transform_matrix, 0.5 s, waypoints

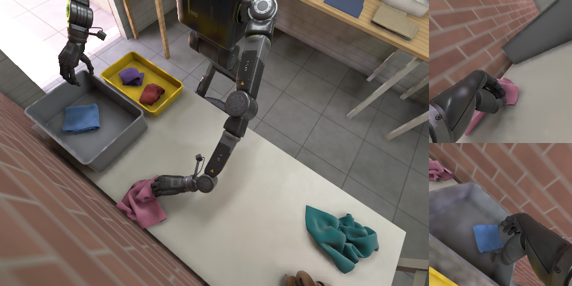R 524 -248 213, 10 2 -99, 98 16 10, 60, tips 15 9 124, 21 84 125, 4 84 125, -13 85 122, -28 86 109. L 646 235 24, 34 -43 -84, -53 65 -55, 3, tips 15 -39 123, 21 -58 125, 4 -58 125, -13 -58 122, -28 -59 110. Base. Camera 709 492 892, -38 -20 -90, -60 80 7
right matrix: -0.159 0.982 0.101 0.524 0.987 0.158 0.019 -0.248 0.003 0.103 -0.995 0.213; gripper: 0.060; thumb: 0.015 0.009 0.124; index: 0.021 0.084 0.125; middle: 0.004 0.084 0.125; ring: -0.013 0.085 0.122; little: -0.028 0.086 0.109
left matrix: -0.777 -0.528 0.342 0.646 -0.629 0.648 -0.430 0.235 0.005 -0.549 -0.836 0.024; gripper: 0.003; thumb: 0.015 -0.039 0.123; index: 0.021 -0.058 0.125; middle: 0.004 -0.058 0.125; ring: -0.013 -0.058 0.122; little: -0.028 -0.059 0.110
base: 0.000 0.000 0.000

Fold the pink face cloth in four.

left matrix: -0.778 -0.532 0.334 0.645 -0.628 0.654 -0.422 0.237 0.006 -0.538 -0.843 0.024; gripper: 0.000; thumb: 0.019 -0.071 0.108; index: 0.019 -0.040 0.118; middle: 0.005 -0.049 0.121; ring: -0.013 -0.054 0.122; little: -0.027 -0.056 0.110
